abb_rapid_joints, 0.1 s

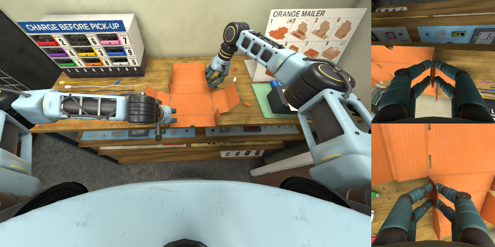R joints 82 24 -83 55 94 -84 -61, 601 -142 898, -4 23 -97, -1 97 23, 0, tips 19 -7 132, 19 10 132, -19 10 132, -19 -7 132. L joints 81 45 -96 136 48 -78 4, 401 69 896, 45 -17 -88, 7 99 -15, 2, tips 19 8 131, 19 -10 131, -19 -8 132, -19 9 131. Torso joints 668. Base. Camera 119 -1 1350, 48 -1 -88, -2 -100 0
T_ROB_R: MoveAbsJ [82.1,23.8,-83.1,54.6,94.3,-84.0,-61.0], vmax, fine, tool0;
T_ROB_R: g_MoveTo 0.5;
T_ROB_R: Set_thumb [19.0,-6.9,132.0];
T_ROB_R: Set_index [18.6,9.7,132.0];
T_ROB_R: Set_middle [-18.6,9.6,131.7];
T_ROB_R: Set_ring [-18.6,-7.5,132.1];
T_ROB_L: MoveAbsJ [80.6,44.6,-96.3,135.8,48.1,-77.8,4.1], vmax, fine, tool0;
T_ROB_L: g_MoveTo 1.7;
T_ROB_L: Set_thumb [18.7,8.3,131.5];
T_ROB_L: Set_index [18.6,-9.6,131.3];
T_ROB_L: Set_middle [-18.6,-7.9,131.8];
T_ROB_L: Set_ring [-18.6,9.4,131.0];
Set_torso [668.1];
Set_base [0.0,0.0,0.0];

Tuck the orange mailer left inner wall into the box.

T_ROB_R: g_MoveTo 0.6;
T_ROB_R: Set_thumb [19.0,11.1,121.0];
T_ROB_R: Set_index [18.6,-17.3,115.0];
T_ROB_R: Set_middle [-18.6,-16.4,115.7];
T_ROB_R: Set_ring [-18.6,19.5,115.1];
T_ROB_L: MoveAbsJ [80.7,44.7,-96.2,135.7,48.2,-77.7,3.9], vmax, fine, tool0;
T_ROB_L: g_MoveTo 0.0;
T_ROB_L: Set_thumb [18.7,9.9,131.1];
T_ROB_L: Set_index [18.6,-4.6,131.3];
T_ROB_L: Set_middle [-18.6,-7.2,131.4];
T_ROB_L: Set_ring [-18.6,7.4,131.0];
Set_base [0.0,-0.1,0.0];
